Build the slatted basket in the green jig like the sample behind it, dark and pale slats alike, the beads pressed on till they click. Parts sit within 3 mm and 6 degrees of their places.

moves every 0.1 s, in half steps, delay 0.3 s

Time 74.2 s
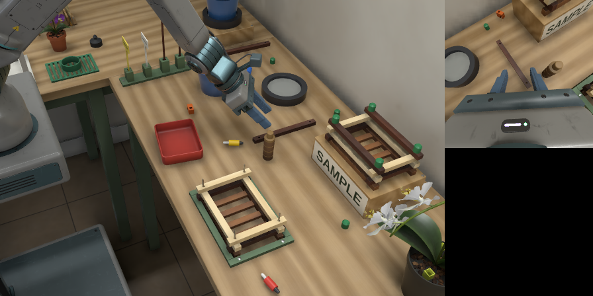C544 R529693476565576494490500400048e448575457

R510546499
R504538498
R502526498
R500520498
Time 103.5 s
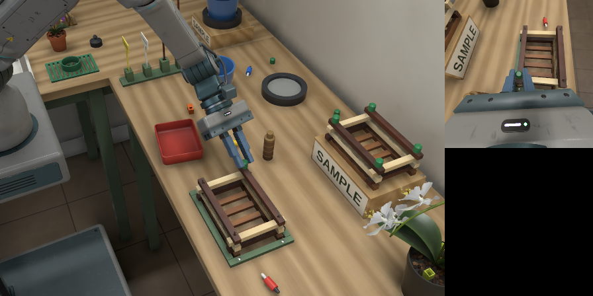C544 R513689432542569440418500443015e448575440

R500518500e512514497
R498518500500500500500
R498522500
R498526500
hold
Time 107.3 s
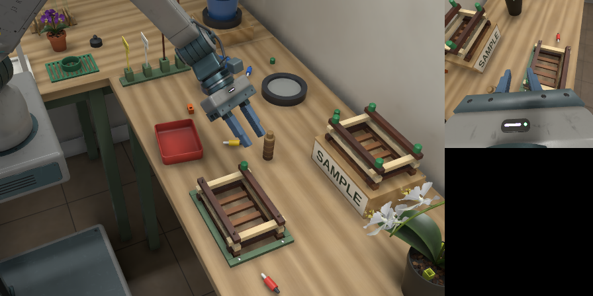C544 R520674439557568454437500423034e438566439

R548500549500460500500
R548500549500460500500e515516485
R549500551500460500500
R547500551500460500500
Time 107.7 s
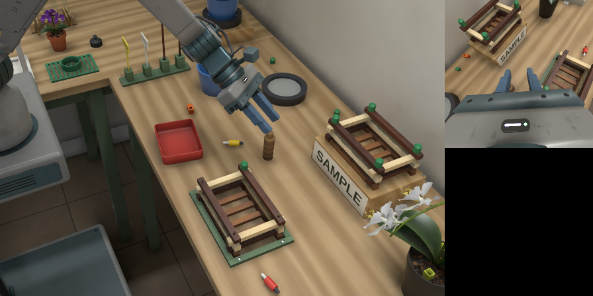C544 R530673449567569471460500408034e439567438

R545500552500460498500
R545498550500462498500
R546498548500462500500
R545498550500460500500
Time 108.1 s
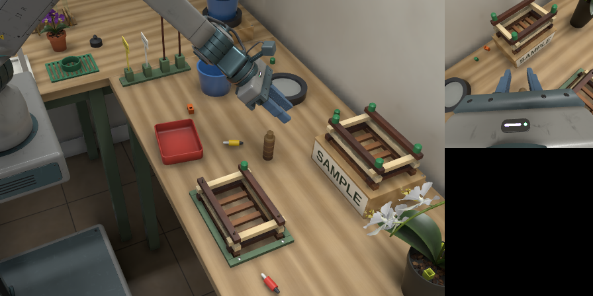C544 R540673459572569491487500401034e443571436

R543500550500460500500
R543500550500460500500
R545500552500462500500
R553498559500468500500
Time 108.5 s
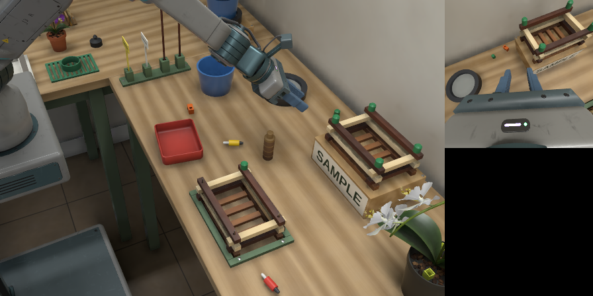C544 R549673469572568511515500401034e447575435

R563500565500476500500
R572502576500486500500
R576510578
R571532570500498498500
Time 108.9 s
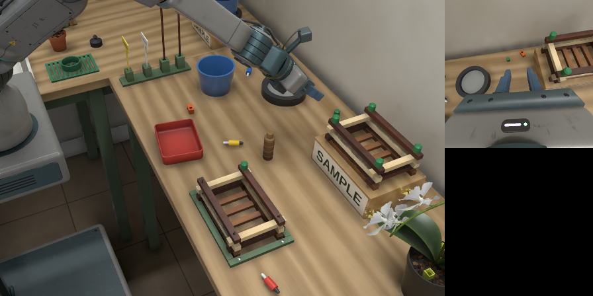C544 R559673480567569528538500408034e453581445

R557558555
R537572530
R519566515
R508550504
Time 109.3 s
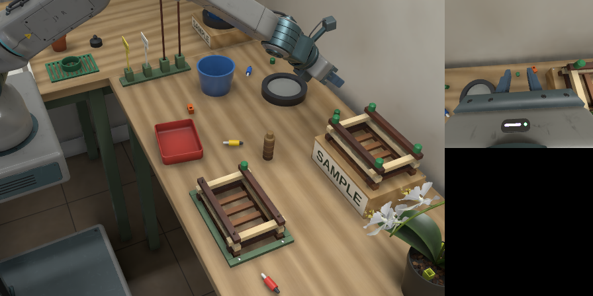C544 R573678495566569531543500410034e461595464

R504536500
R502524498
R500514500
hold
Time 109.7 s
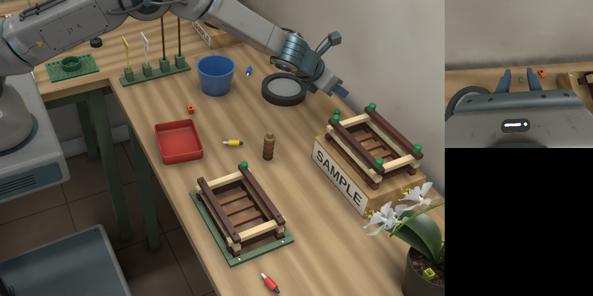C544 R577690498566568531543500410034e465604464

R500502500
hold
hold
hold
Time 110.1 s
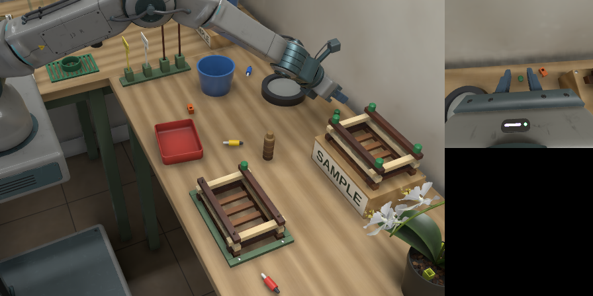C544 R577692498566568531542500409034e466605463

R502510500
R504522500
R508538500
R508546500
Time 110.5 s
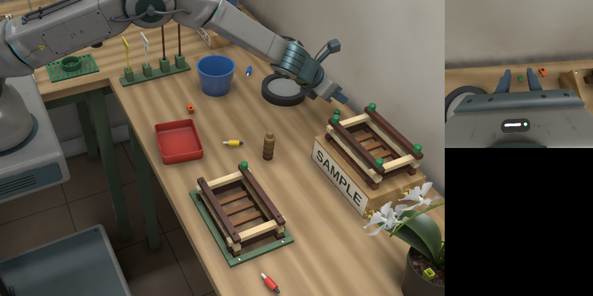C544 R578693498566568531542500409034e466606463

R504544500
R502536500
R500526500
R502520498
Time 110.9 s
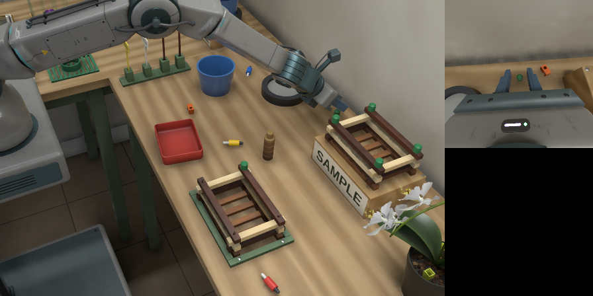C544 R579701498566568531542500409034e468612462

hold
R500504500
hold
hold
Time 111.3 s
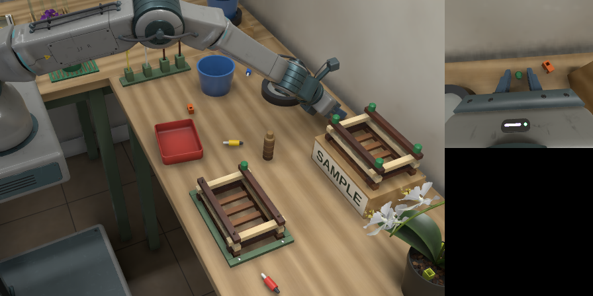C544 R579706498566568531542500409034e470616461

hold
R500498502500500500466
hold
hold
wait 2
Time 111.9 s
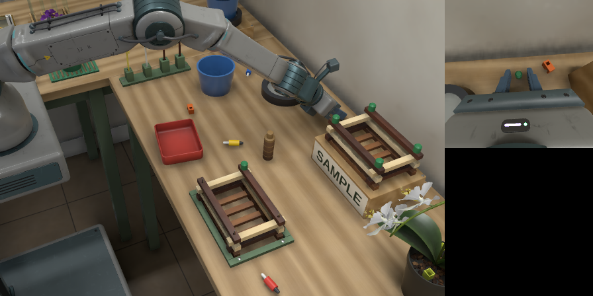C544 R579706498566568531542500409015e470616462

hold
R500486500
R496468498500502500500
R478446497500506500500
R456436494500512500500
R433432489500522500500
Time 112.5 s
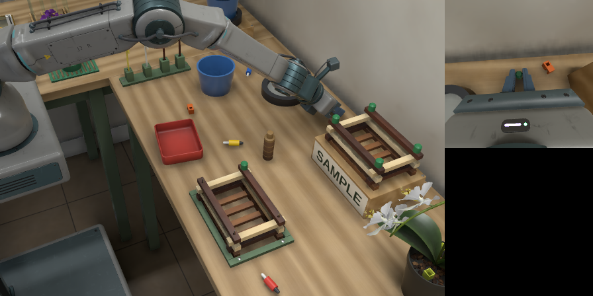C544 R579703498566568531542500409015e469613462

R415436484500532502500e448392491
R401444477500540502500e440394501
R395450473502542500500e437404509
R390460464500542500500e437414509
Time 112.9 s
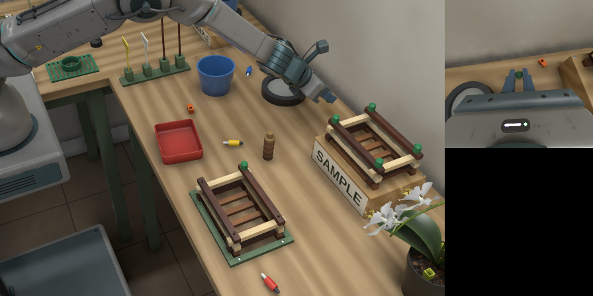C544 R567690496570568521529500404015e462595458

R390470458500542502500
R388480450500542502500
R391490442500544500500
R393496432500544500500
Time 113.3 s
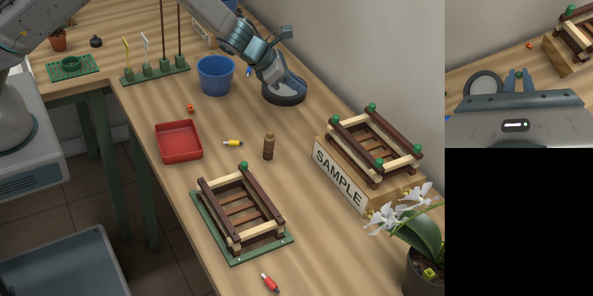C544 R545681489573568501501500400015e449577459

R398500427500544502500
R400502419502542502500
R404502413502542500500
R409502407500544500500
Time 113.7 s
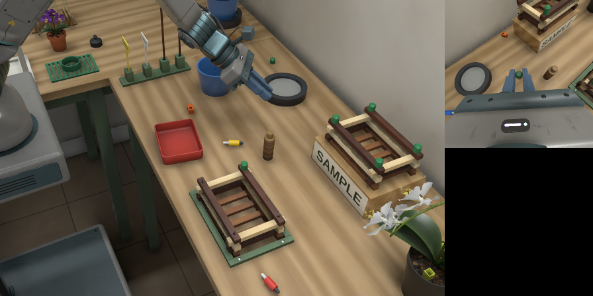C544 R524679477570568479472500404015e439567460

R415502403500544502500e477480485
R421504398500544502500e479484479
R427502392500542500500e481486477
R435504395500540500500
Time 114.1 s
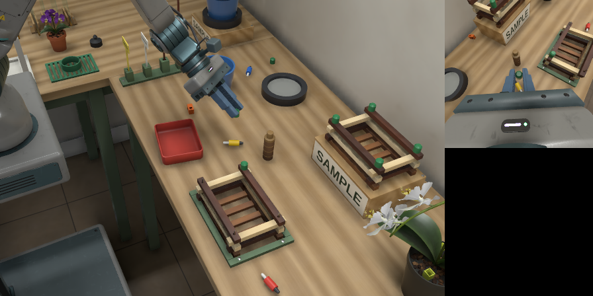C544 R505679459562568460446500416015e433562458

R445504403500538500500
R456512414500530500500
R466518430500520500500
R478520455500512502500
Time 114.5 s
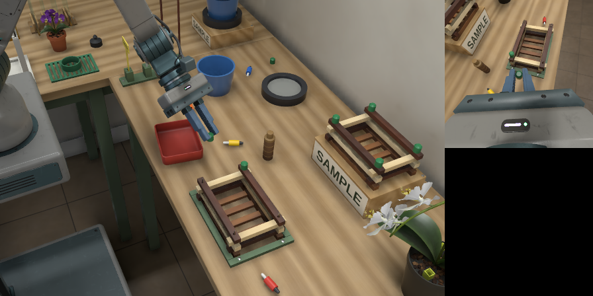C544 R492679438548568445425500434015e430559454

R489518479
R496514492500502500500
R498508496
hold
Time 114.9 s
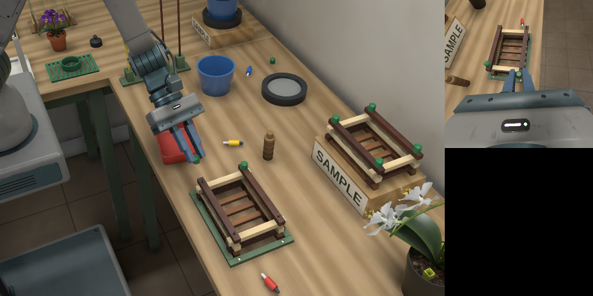C544 R486683428542568440418500442015e431560451

hold
hold
R500500500
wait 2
R504502494
R509502486
R513504479
R515506475
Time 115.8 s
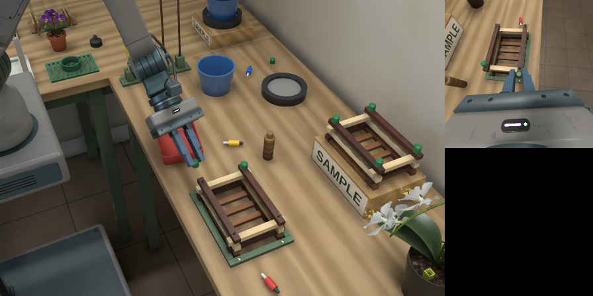C544 R486684428542568440418500442015e433561451

R513508475
R511508479
R507510486
R504512496
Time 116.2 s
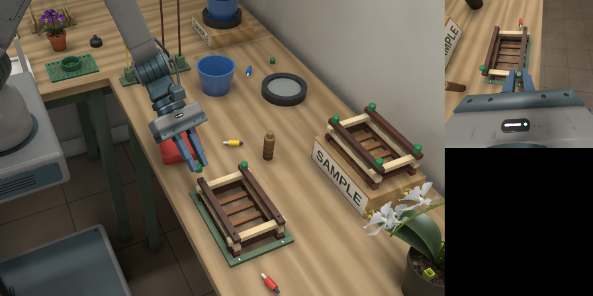C544 R489685424542568440418500442015e434562449

R502514500
R500514500
R500510500
R500508500
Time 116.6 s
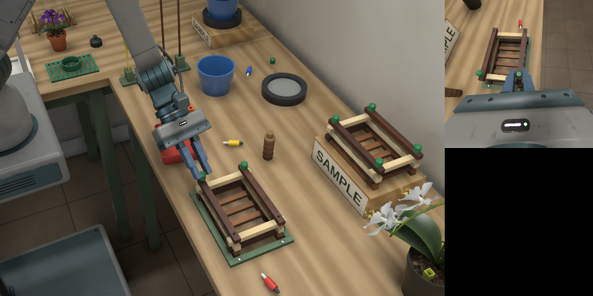C544 R490687421542568440418500442015e437564448

hold
hold
hold
R500504500
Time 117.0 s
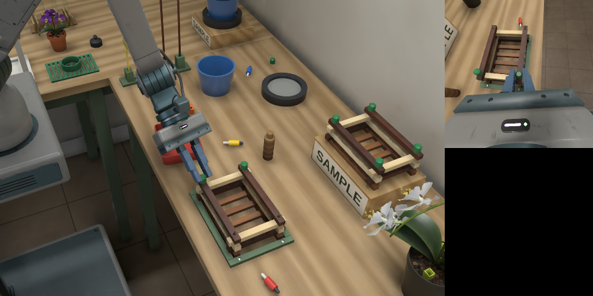C544 R490689421542568440418500442015e438565448

R500512500
R500516500
R500520500
R500524500
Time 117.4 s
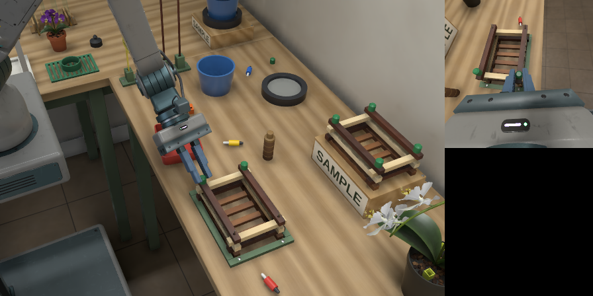C544 R490690421542568440418500442015e439566448

R500528500
hold
R500524500
hold
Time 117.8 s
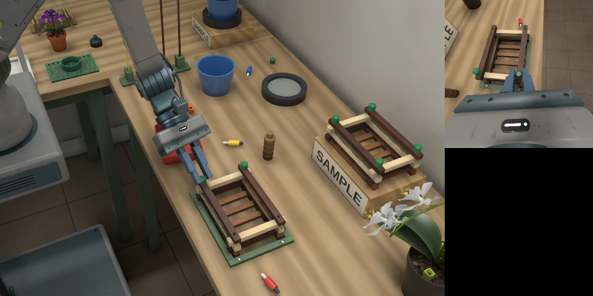C544 R490690421543566439418501443016e440567448

hold
R500512500
R500506500
R500500500
R500496500
